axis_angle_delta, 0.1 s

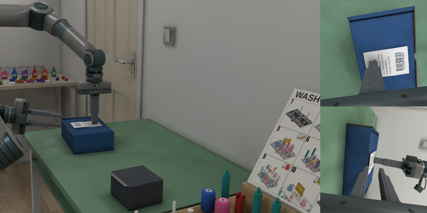R 517 51 864, 98 -2 -18, 18 0 98, 27. L 666 47 849, 0 0 -100, -100 2 0, 0. Base. Camera 233 -1454 1298, 42 87 -24, 90 -43 4

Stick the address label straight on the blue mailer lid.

right position: -4.5 0.1 1.1; rotation: -0.20 -0.94 -0.28 0.6; gripper: 4.0
left position: -1.4 0.1 -0.4; rotation: -0.18 0.98 -0.07 0.3; gripper: 3.8
base: 0.0 0.0 0.0
